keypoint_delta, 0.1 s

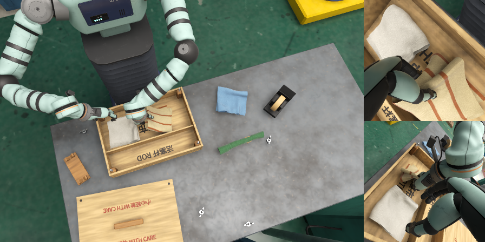R -302 1048 351, -9 100 -2, 99 9 14, 50, tips 13 8 105, 17 71 105, 4 70 105. L -133 1179 395, 62 75 24, 70 -66 27, 0, tips 13 -29 105, 18 -41 105, 4 -42 106. Base. Camera 2091, 1 95 31, 100 -1 0

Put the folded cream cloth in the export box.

R500500500495500499504500501t500499500i500500500m500500500 L487509489495501510502495511t502477491i498515493m500508496
